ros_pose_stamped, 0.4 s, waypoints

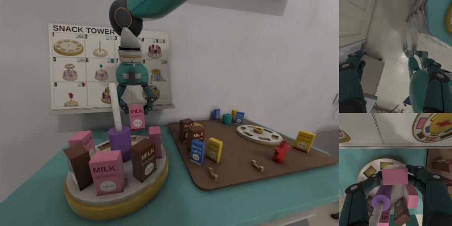R 550 -171 157, 23 -9 -97, -35 -94 1, 42, tips 0 -30 145, 12 28 146, -12 28 147. L 313 326 322, 0 0 -100, 0 -100 0, 126, tips 0 75 145, 12 -74 147, -12 -74 147. Base. Head -35 18. Camera 184 -53 262, 78 -54 -31, -57 -82 0
right_pose: {position: {x: 0.5500, y: -0.1711, z: 0.1565}, orientation: {x: 0.977, y: -0.175, z: 0.120, w: 0.025}}
right_gripper: {position: 0.0416}
right_thumb: {thumb_x: 0.0000, thumb_y: -0.0303, thumb_z: 0.1451}
right_index: {index_x: 0.0115, index_y: 0.0283, index_z: 0.1464}
right_middle: {middle_x: -0.0115, middle_y: 0.0285, middle_z: 0.1466}
left_pose: {position: {x: 0.3125, y: 0.3259, z: 0.3215}, orientation: {x: 1.000, y: 0.001, z: 0.000, w: 0.000}}
left_gripper: {position: 0.1261}
left_thumb: {thumb_x: 0.0000, thumb_y: 0.0751, thumb_z: 0.1454}
left_index: {index_x: 0.0115, index_y: -0.0741, index_z: 0.1465}
left_middle: {middle_x: -0.0115, middle_y: -0.0741, middle_z: 0.1465}
base: {forward: 0.0000, left: 0.0000, turn_left: 0.000}
head: {pan: -0.607, tilt: 0.314}

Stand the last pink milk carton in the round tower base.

right_pose: {position: {x: 0.5632, y: -0.1444, z: 0.1464}, orientation: {x: 0.967, y: -0.220, z: 0.125, w: 0.029}}
right_gripper: {position: 0.0267}
right_thumb: {thumb_x: 0.0000, thumb_y: -0.0147, thumb_z: 0.1405}
right_index: {index_x: 0.0115, index_y: 0.0155, index_z: 0.1434}
right_middle: {middle_x: -0.0115, middle_y: 0.0156, middle_z: 0.1428}
left_pose: {position: {x: 0.3120, y: 0.3253, z: 0.3223}, orientation: {x: 1.000, y: 0.001, z: 0.001, w: 0.001}}
base: {forward: -0.0001, left: -0.0001, turn_left: 0.000}
head: {pan: -0.605, tilt: 0.314}
